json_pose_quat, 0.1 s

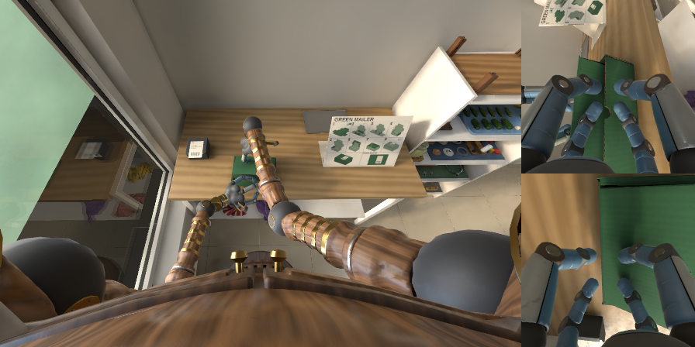R 704 24 964, 12 0 -99, -66 75 -8, 53, tips 0 -37 179, 35 -1 178, 0 35 178, -37 0 179. L 536 18 937, 54 -79 -31, -83 -42 -37, 34, tips 0 26 179, 26 0 178, -1 -27 178, -27 0 179. Base. Head -1 62. Camera 99 0 1896, 47 -1 -88, -2 -100 0
{"right": {"position": [0.704, 0.024, 0.964], "rotation": [0.058, -0.354, 0.933, -0.023], "gripper": 0.053, "thumb": [0.000, -0.037, 0.179], "index": [0.035, -0.001, 0.178], "middle": [0.000, 0.035, 0.178], "ring": [-0.037, 0.000, 0.179]}, "left": {"position": [0.536, 0.018, 0.937], "rotation": [0.166, 0.626, -0.512, 0.564], "gripper": 0.034, "thumb": [0.000, 0.026, 0.179], "index": [0.026, 0.000, 0.178], "middle": [-0.001, -0.027, 0.178], "ring": [-0.027, 0.000, 0.179]}, "base": [0.000, 0.000, 0.000], "head": [-0.016, 1.081]}

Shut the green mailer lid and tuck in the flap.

{"right": {"position": [0.699, 0.024, 0.952], "rotation": [0.057, -0.354, 0.933, -0.022], "gripper": 0.066, "index": [0.046, 0.007, 0.182], "middle": [0.006, 0.048, 0.182]}, "left": {"position": [0.532, 0.018, 0.939], "rotation": [0.167, 0.624, -0.514, 0.564], "gripper": 0.043, "index": [0.026, 0.000, 0.179], "middle": [0.002, -0.036, 0.181]}, "head": [-0.014, 1.081]}
